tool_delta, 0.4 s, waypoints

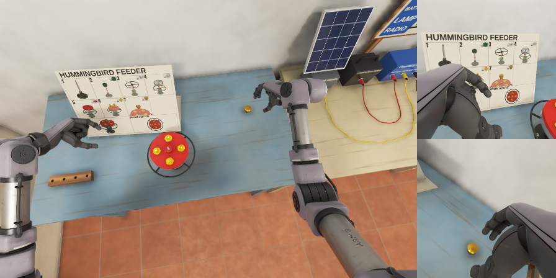R 214 709 433, -22 97 -10, -37 1 93, 54, tips 15 13 124, 24 83 126, 5 81 125, -11 40 66, -27 38 59. L -380 628 252, 62 78 0, 15 -11 -98, 31, tips 15 -15 125, 23 -79 126, 5 -43 74, -11 -40 66, -27 -38 59. Base. Camera 855, 0 93 36, 100 0 0

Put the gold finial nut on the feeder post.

R501550554500474486494t499500500i500498500m500498500r500501500l500500501 L500500500500500500501t500500500i500501500m500500500r500500500l500500500 B500500500
